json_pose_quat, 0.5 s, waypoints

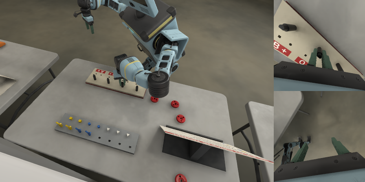R 400 -391 181, 0 0 -100, 16 -99 0, 80. L 370 188 56, 1 0 -100, 97 -26 0, 16. Base. Camera 620 775 788, -33 -52 -79, -88 48 6
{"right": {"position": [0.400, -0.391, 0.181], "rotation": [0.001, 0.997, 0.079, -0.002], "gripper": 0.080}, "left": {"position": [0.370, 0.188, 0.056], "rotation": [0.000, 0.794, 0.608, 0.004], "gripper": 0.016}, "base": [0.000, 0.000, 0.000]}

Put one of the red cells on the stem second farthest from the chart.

{"left": {"position": [0.370, 0.188, 0.060], "gripper": 0.028}}
